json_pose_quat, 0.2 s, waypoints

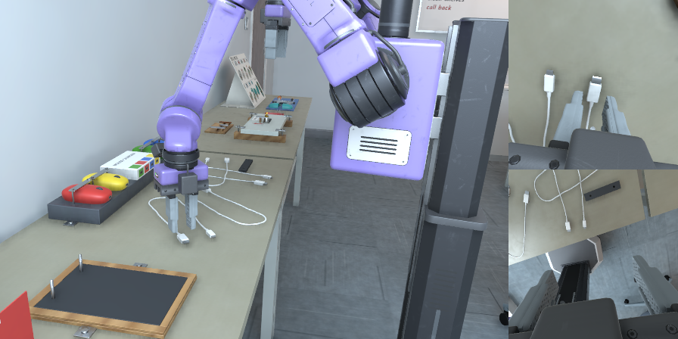R 356 -232 350, 0 0 -100, 0 -100 0, 94. L 399 244 36, -1 -1 -100, 68 73 -1, 27. Base. Camera 22 977 413, 29 -91 -30, -95 -31 4
{"right": {"position": [0.356, -0.232, 0.350], "rotation": [0.001, -1.000, 0.000, -0.001], "gripper": 0.094}, "left": {"position": [0.399, 0.244, 0.036], "rotation": [0.002, -0.365, -0.931, 0.004], "gripper": 0.027}, "base": [0.000, 0.000, 0.000]}

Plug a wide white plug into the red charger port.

{"left": {"position": [0.399, 0.244, 0.016], "rotation": [-0.002, -0.365, -0.931, 0.001]}}
